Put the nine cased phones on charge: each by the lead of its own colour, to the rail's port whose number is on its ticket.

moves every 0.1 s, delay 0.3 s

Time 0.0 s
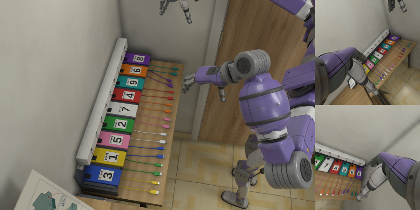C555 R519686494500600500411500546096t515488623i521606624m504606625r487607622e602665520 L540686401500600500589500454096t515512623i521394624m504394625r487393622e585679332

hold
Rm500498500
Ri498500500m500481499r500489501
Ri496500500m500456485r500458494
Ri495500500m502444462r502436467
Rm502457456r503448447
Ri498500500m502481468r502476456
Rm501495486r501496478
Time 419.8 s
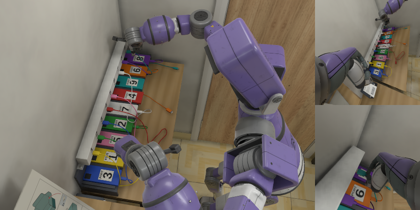C555 R472765523489599498521505598000t514539606i519551609m507545563r490543556e546705505 L484701350500600500558500418005t517468606i518438608m506457574r490459566e535687277

R485499499
R485499499t505507497i502491495m500500502
R484498500t504508496i502490494e489496493
R482498500
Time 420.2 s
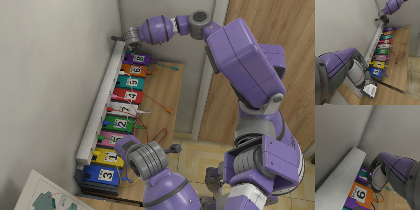C555 R470765524489599498521505598000t514539607i519553610m507544566r490542559e544706504 L484701350500600500558500418005t517468606i518438608m506457574r490459566e535687277

R497502501500500500500t504509495i502489493
hold
Rt503511494i501489492m500500499r500500499
hold
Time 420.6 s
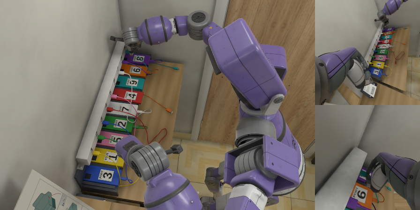C555 R470766524490599498522504598000t515538607i520553610m507544567r490542560e543705503 L485700349500600500558500418005t517468606i518438608m506457574r490459566e535687277

R495501500t504512494i503488492m500500498
hold
R495501500t504513492i502487491r500500499
R499501500
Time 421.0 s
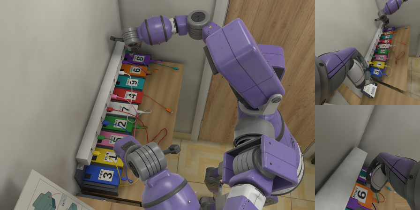C555 R471766524490599498522504598000t516538607i520552609m507544567r490542559e544705504 L484701349500600500558500418005t517468606i518438608m506457574r490459566e535687277

R502501499t504514492i503486490m500500499r500501498
hold
Rm500501498
R501501500t503515491i503485489r500500499
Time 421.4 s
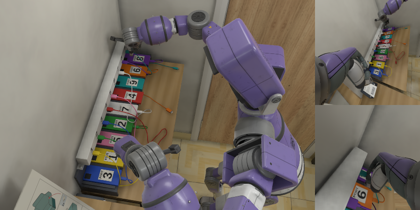C555 R471766524489599498521504598000t515538607i519552609m507544565r490542558e545705504 L484701350500600500558500418005t517468606i518438608m506457574r490459566e535687277

Rt503514492i503486490
hold
Rt503510494i502491493m500499502r500499502
Rt502502498i500501497m500497505r500498506
Rt502496500i499508499m499499509r500498508
Rt501495500i499509499r500498507
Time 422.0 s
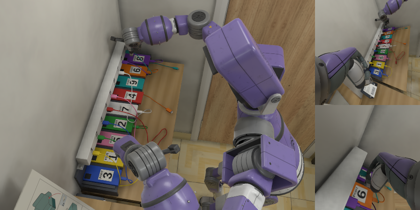C555 R471766524490599498521504598000t516538607i519552609m507545563r490543556e545705504 L483701350500600500558500418005t517468606i518438608m506457574r490459566e535687277

Rt501494501i499508501m499501505
R500500500t501495500i500503500r500500502
Rt500499500m500500502
hold
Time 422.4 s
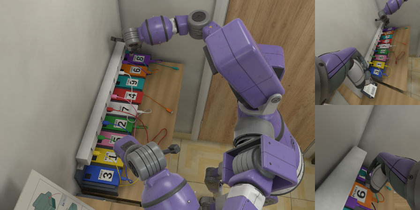C555 R471766524490599498521504598000t517536606i518558607m506543571r490540564e545705505 L484701350500600500558500418005t517468606i518438608m506457574r490459566e535687277

hold
R500499500
R501497500
R502495500
R506493500
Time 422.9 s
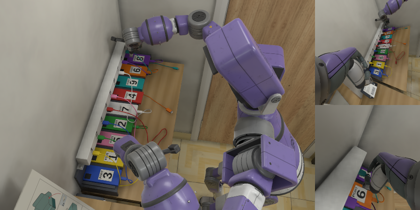C555 R471766524490599498521504598005t518533606i518561607m506544574r490540566e545705505 L484701350500600500558500418005t517468606i518438608m506457574r490459566e535687277

R511492500
R520496501500501499500
R529503501499502499500
R537508502499502499500
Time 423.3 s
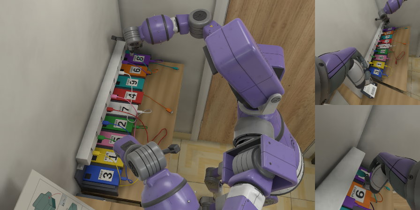C555 R472764524490599498521504598005t517533606i518561607m506544574r490540566e547704505 L483701350500600500558500418005t517468606i518438608m506457574r490459566e535687277

R543511502499502498500
R546509502499502498500
R547507503499502498500
R547504503499502498500
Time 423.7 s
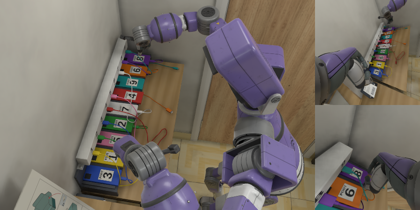C555 R486765524491600498524505597005t517533606i518561607m506544574r490540566e561705512 L483701350500600500558500418005t517468606i518438608m506457574r490459566e535687277

R546504502499503498500
R544509502499503498500
R541515502499502498500
R538524502499502498500
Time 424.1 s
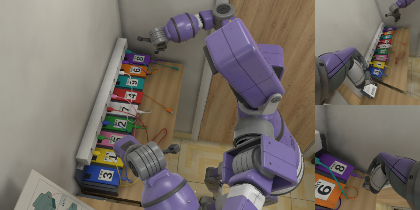C555 R505768525493600497526505596005t517533606i518561607m506544574r490540566e574705516 L484701350500600500558500418005t517468606i518438608m506457574r490459566e535687277

R535531502499502498500
R531534502
R527534502500501499500
R522532501500501499500
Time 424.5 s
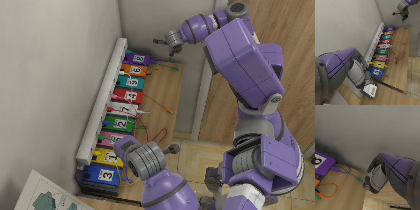C555 R525776526495600496530505595005t517533606i518561607m506544574r490540566e591705517 L484701350500600500558500418005t517468606i518438608m506457574r490459566e535687277

R516529500500501499500
R509522501
R503514500
R500508500
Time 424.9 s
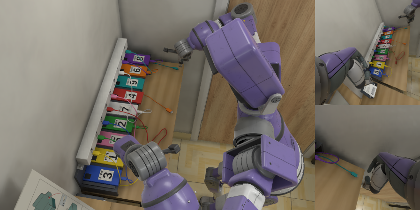C555 R535789526497600496532505595005t517533606i518561607m506544574r490540566e594706517 L484701350500600500558500418005t517468606i518438608m506457574r490459566e535687277

R500504500
hold
hold
R500500500
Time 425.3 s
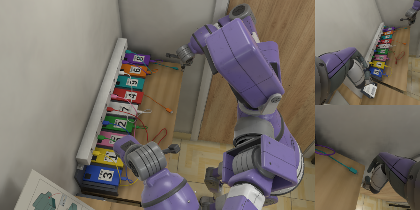C555 R537796526497600496532505595005t517533606i518561607m506544574r490540566e593707517 L484701350500600500558500418005t517468606i518438608m506457574r490459566e535687277

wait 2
R498500501
R496501501
R491502503
R487503505499501500500
R484504506e484502500
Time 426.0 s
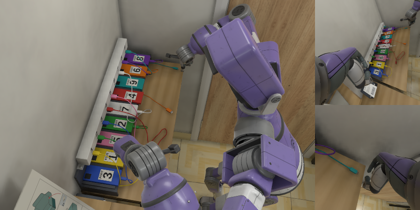C555 R537796527497600496532505595005t517533606i518561607m506544574r490540566e592707517 L484701350500600500558500418005t517468606i518438608m506457574r490459566e535687277

R483504506
R483504506500500499500
R485505505
R485505506
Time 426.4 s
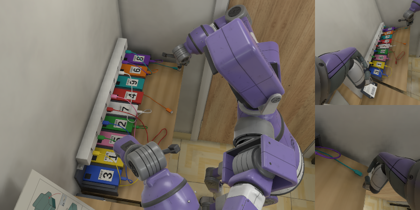C555 R531798529497600495533506594005t517533606i518561607m506544574r490540566e586708517 L484701350500600500558500418005t517468606i518438608m506457574r490459566e535687277

R487505505500501500500
R491507503
R495509501
R498507501
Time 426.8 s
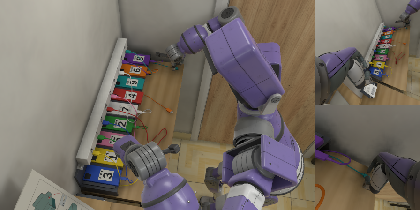C555 R525799531498600495533506594005t517533606i518561607m506544574r490540566e581710517 L484701350500600500558500418005t517468606i518438608m506457574r490459566e535687277

R500504501
R500502500
hold
hold
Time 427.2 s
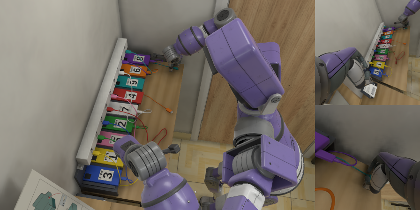C555 R522803532498600495534506594005t517533606i518561607m506544574r490540566e577712516 L484701350500600500558500418005t517468606i518438608m506457574r490459566e535687277

Rt500505500i500496501
hold
Ri500496501
Ri500495500
Ri500495500
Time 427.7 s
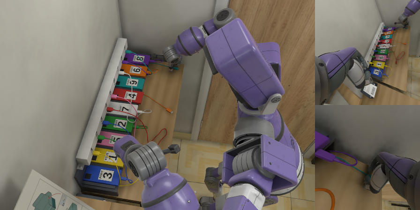C555 R522803532498600495534506594002t517535606i518560608m506544574r490540566e577712516 L484701350500600500558500418005t517468606i518438608m506457574r490459566e535687277

Rt500501500i501495500
Rt500502500i501495500
Rt500500499i500498499
R500502499t501504497i501495497m500500498r500500498
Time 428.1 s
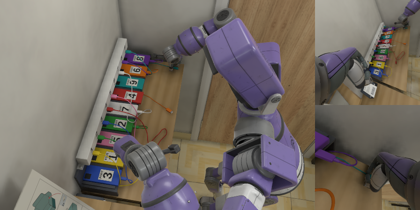C555 R522803532498600495534506594000t518538607i519555608m506544574r490540566e577712516 L484701350500600500558500418005t517468606i518438608m506457574r490459566e535687277

Rt501507496i501493496m500500497r500500497
Rm500500497
Ri501493497m500500497r500500497
Rm500500497r500500497
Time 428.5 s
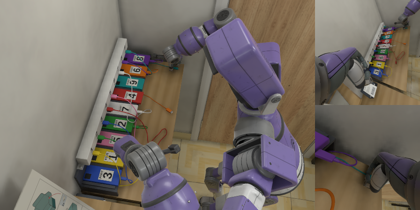C555 R522803532498600495534506594000t518537606i519553608m506544574r490540566e577712516 L484701350500600500558500418005t517468606i518438608m506457574r490459566e535687277

Rm500500497
Rm500500497r500500497
hold
Rm500500497r500501497
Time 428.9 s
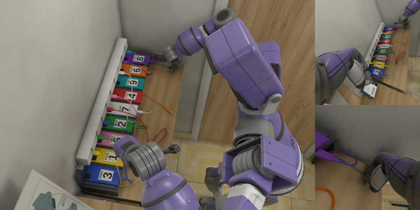C555 R522803532498600495534505594000t518538606i519553608m506544570r490540562e577712516 L484701350500600500558500418005t517468606i518438608m506457574r490459566e535687277

hold
Rm500500497r500501498
hold
hold
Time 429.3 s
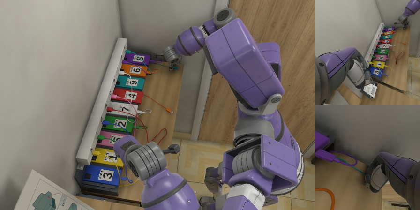C555 R522803532498600495534505594000t518538606i519553608m506544566r490541558e577712516 L484701350500600500558500418005t517468606i518438608m506457574r490459566e535687277

R500501500m500501498r500501499
R501500500
R501499500
R500497499r500501500
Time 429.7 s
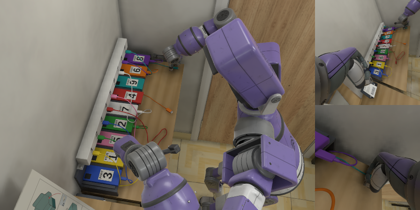C555 R522803532498600495534506594000t518538606i519553608m506544564r490541557e577712516 L484701350500600500558500418005t517468606i518438608m506457574r490459566e535687277

R499493498500499500500t500504498i501496497
R498490495t500503499i501496498m500500502r500500501
R495489489500498500500r500499502
R491490483500496500500m500499503
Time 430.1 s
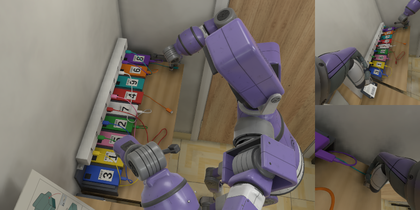C555 R522801532498600495534506594000t518538606i519553608m506545562r490543556e578711516 L484701350500600500558500418005t517468606i518438608m506457574r490459566e535687277

R489491478500494500500
R489492474500493500500
R490495471500493500500
R492498469500493500500
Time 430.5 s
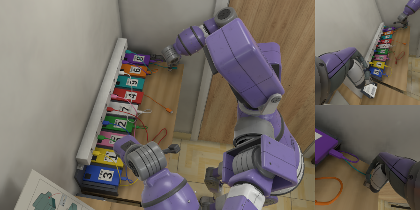C555 R519797525498600495528506596000t518538606i519553609m506544565r490542558e577711516 L484701350500600500558500418005t517468606i518438608m506457574r490459566e535687277

R495502469500493499500
R498505471499493500500
R502508473499494500500e491502498
R505510474500494500500
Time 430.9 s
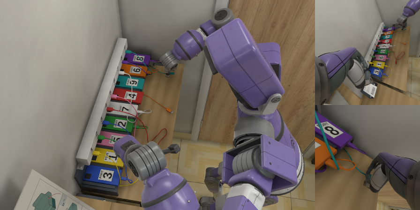C555 R516796512499600495518505598000t518538606i519553609m506544565r490542558e573712515 L484701350500600500558500418005t517468606i518438608m506457574r490459566e535687277

R505511480500496500500
R506512485499497500500
R503509492
R502507496500499500500
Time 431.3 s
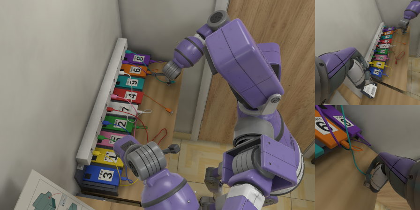C555 R517800501500600494510506599000t518538606i519553609m506544565r490542558e569714514 L484701350500600500558500418005t517468606i518438608m506457574r490459566e535687277

hold
R500502500
Rt500504498
Rt501505498i501495497m500501499
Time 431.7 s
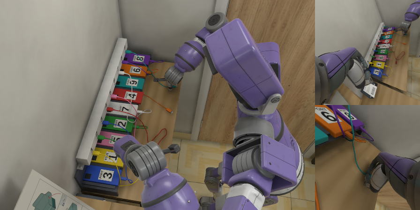C555 R518803499499600494508506600000t518538606i519553608m506544565r490542558e569715514 L484701350500600500558500418005t517468606i518438608m506457574r490459566e535687277

Rt501506497i501494496r500501499
Rm500501498
R500500500t501507497i501493496r500501498
hold
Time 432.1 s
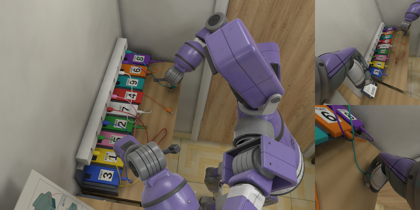C555 R518803499499600494508506600000t518538606i520553608m506545565r490542558e569715514 L484701350500600500558500418005t517468606i518438608m506457574r490459566e535687277

Rm500500499
hold
hold
Rt500505497i500495496m500499502r500499502
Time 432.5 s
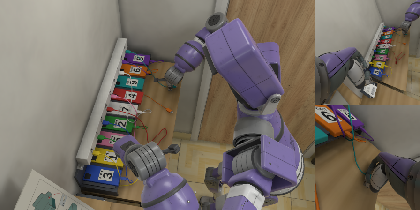C555 R518803499499600494508506600000t518538606i520553608m506545563r490543556e569715514 L484701350500600500558500418005t517468606i518438608m506457574r490459566e535687277

Rt500500499i499502498m500499506r500499505
Rt500495500i499507499m500499510r500496507
Rt500494501i499508500r500498507
Rt500494501r500499505
Rt500498501m500500502r500500504
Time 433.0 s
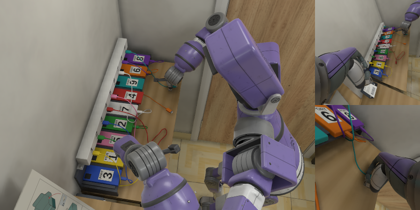C555 R518803499499600494508506600000t518539606i519554608m506544565r490542558e569715514 L484701350500600500558500418005t517468606i518438608m506457574r490459566e535687277

Rm500500502r500500502
R500501500
R500499500
R501496500
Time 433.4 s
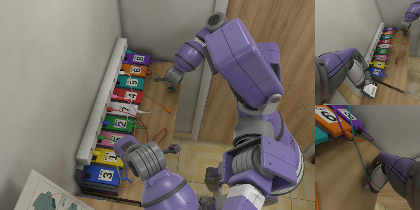C555 R518803499499600494508506600005t518533606i518561608m506544573r490540565e569715514 L484701350500600500558500418005t517468606i518438608m506457574r490459566e535687277

R500489501500497500500
R498482502500494500500
R492475503500487500500
R485469504499479500500i500499500
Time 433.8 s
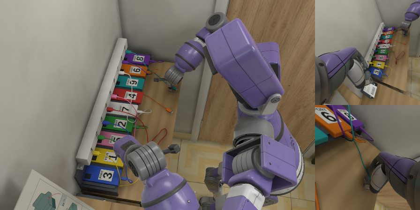C555 R518802499499600494508506600005t518533607i518562608m506544575r490540566e569715514 L484701350500600500558500418005t517468606i518438608m506457574r490459566e535687277

R479464504498472500500
R476462505498467500500
R475462505498464500500
R476464505498462500500
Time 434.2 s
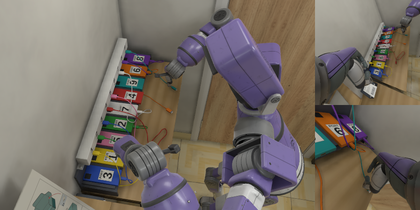C555 R514790500501600493483507598005t518533607i518561608m506544575r490540566e577709516 L484701350500600500558500418005t517468606i518438608m506457574r490459566e535687277

R482473504498461499500
R489482503497461498500
R497490502497460498500
R503496501497458498500
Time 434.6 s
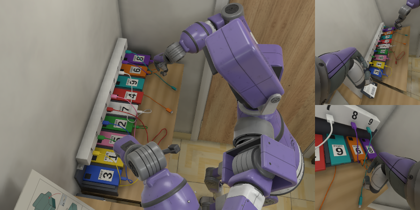C555 R504775502505600492440509580004t518533607i518561608m506544575r490540566e584705517 L484701350500600500558500418005t517468606i518438608m506457574r490459566e535687277

R509500500498457497500
R512501499499458497500
R514506498499458498500
R514511498499457499500
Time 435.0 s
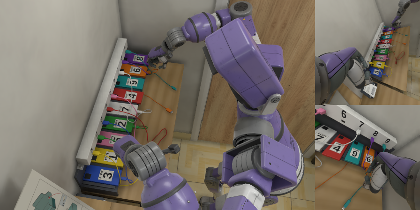C555 R503770503513599493406514531004t518533607i518561608m506544575r490540566e591704518 L484701350500600500558500418005t517468606i518438608m506457574r490459566e535687277

R512519499499458499500
R509526499499458499500
R507531499499458499500e475505500
R506533499499460500500e472505499
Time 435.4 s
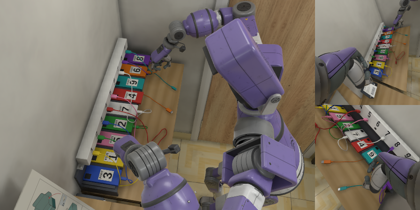C555 R509773502517598503409517463004t518533607i518561608m506544575r490540566e592704517 L484701350500600500558500418005t517468606i518438608m506457574r490459566e535687277

R504531499500467500500
R504530499500475500500
R502523500500486501500
R502518500500493500500
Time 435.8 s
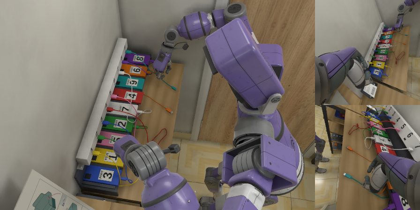C555 R511785502515598510440517422004t518533607i518561608m506544575r490540566e584706517 L484701350500600500558500418005t517468606i518438608m506457574r490459566e535687277

R501510500499498500500
R500504500
hold
R500500500
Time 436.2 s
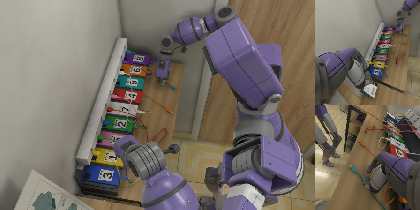C555 R513795502512598513461517409004t518533607i518561608m506544575r490540566e577709516 L484701350500600500558500418005t517468606i518438608m506457574r490459566e535687277

hold
hold
R501501500499501501500
R503502499498504501500
R507504498497510501500
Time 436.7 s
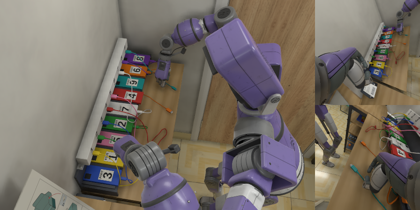C555 R513796502512599512461516409004t518533607i518561608m506544575r490540566e577710516 L484701350500600500558500418005t517468606i518438608m506457574r490459566e535687277

R511506497496515502500
R513507496495516503500
R512507496495516503500
R508509497496511502500
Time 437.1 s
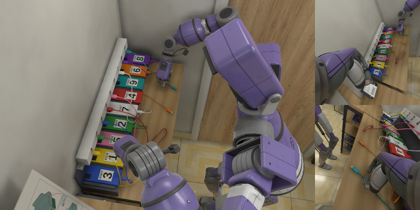C555 R515798502511599508452512413004t518533607i518561608m506544575r490540566e579710517 L483701350500600500558500418005t517468606i518438608m506457574r490459566e535687277

R505511499498506501500
R501508500
R500505500
hold
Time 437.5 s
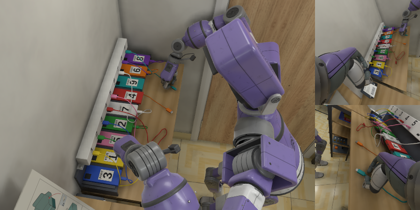C555 R519801500508600500436505424004t518533607i518561608m506544575r490540566e587709517 L484701350500600500558500418005t517468606i518438608m506457574r490459566e535687277

R500501500500500500500
hold
Ri500501500
Rt500502499i500498500
Rt500505499i501496500
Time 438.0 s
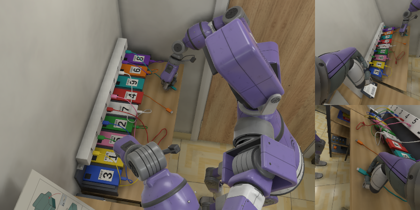C555 R519803500508600499435505424004t518533607i518561607m506544575r490540566e587710517 L484701350500600500558500418005t517468606i518438608m506457574r490459566e535687277

hold
Rt500503500i501496501
Ri500496500
Rt500501500i500496500
Rt500502500i500495500
Rt500499499i500499499m500500499
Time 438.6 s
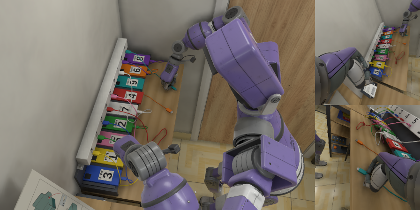C555 R519803500508600499435505424000t518538606i519556608m506544575r490540566e587710517 L484701350500600500558500418005t517468606i518438608m506457574r490459566e535687277

R501502500t500503498i501496498m500500497r500501498
Rt500504498i501496498r500500497
Rm500500497
Rm500500497r500500497
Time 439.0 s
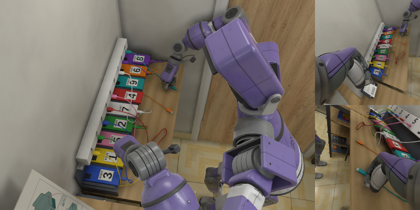C555 R519803500508600499435505424000t518537606i519553607m507544574r490540566e587710517 L484701350500600500558500418005t517468606i518438608m506457574r490459566e535687277

Rm500500497
Rm500500497r500501498
Rr500501498
hold
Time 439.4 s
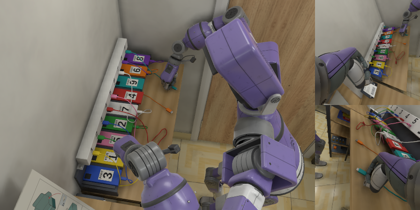C555 R519803499508600499435505424000t517538606i519553607m507544570r490540562e587710517 L484701350500600500558500418005t517468606i518438608m506457574r490459566e535687277

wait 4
R500500500
R500499500
R500495500501500499500
R500490500502501498500
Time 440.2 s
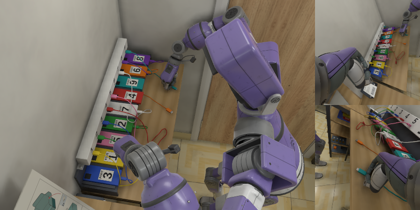C555 R519803500508600499435505424000t517538606i519553607m507544568r490541560e587710517 L484701350500600500558500418005t517468606i518438608m506457574r490459566e535687277

R498484500503503498500
R496479499503506498500t501505497i501495497m500500499r500500499
R492475499503512498500
R488472498502519498500t501506497i501494497m500500497r500501498
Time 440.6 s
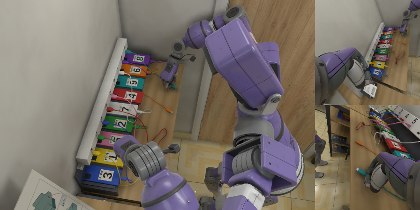C555 R519800500510599501434508425000t517538606i519553608m507544568r490541560e588709517 L484701350500600500558500418005t517468606i518438608m506457574r490459566e535687277

R484469498502525498500t501507496i501493496r500501498
R483469497502528499500
R482470497501530500500m500501498r500501498
R481471497501531500500
